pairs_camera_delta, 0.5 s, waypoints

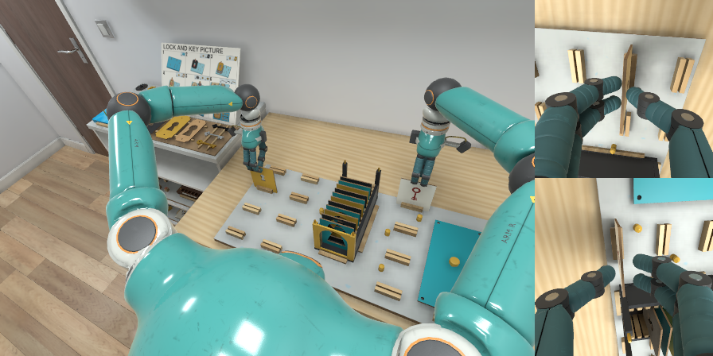R 409 -4 830, 11 76 64, -48 61 -63, 18, tips 0 -18 145, 12 17 147, -12 17 147. L -28 -39 992, 12 76 64, 48 -61 64, 4, tips 0 11 146, 12 -10 147, -12 -10 147. Base. Camera 798, -16 -69 -71

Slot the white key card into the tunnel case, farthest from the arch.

R: position x=+0 y=+0 z=+0 grip=+1 thumb thumb_x=+0 thumb_y=+1 thumb_z=+0 index index_x=+0 index_y=+0 index_z=+0 middle middle_x=+0 middle_y=+1 middle_z=+0 | L: position x=-3 y=-12 z=-12 grip=-4 thumb thumb_x=+0 thumb_y=-22 thumb_z=-11 index index_x=+0 index_y=+18 index_z=-7 middle middle_x=+0 middle_y=+19 middle_z=-8 | base forward=+0 left=+0 turn_left=+0.0
